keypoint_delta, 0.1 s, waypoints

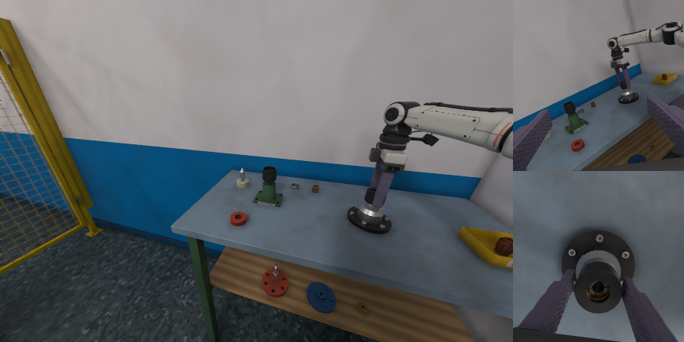R 387 302 477, 0 100 0, -38 0 -92, 63. L -241 88 94, 76 7 65, 64 14 -76, 128. Camera 398, 0 40 92, 100 0 0

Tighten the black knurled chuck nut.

R499500500462500506540500494 L500500500
